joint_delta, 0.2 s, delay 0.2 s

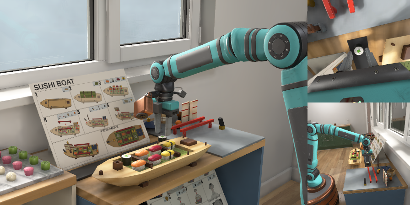R joints 1 15 97 0 68 -99, 788 -17 58, 0 0 -100, -99 -14 0, 39. Camera -448 1062 596, 74 -62 -25, -64 -77 2

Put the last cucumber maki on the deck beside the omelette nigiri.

R499502506500493514509
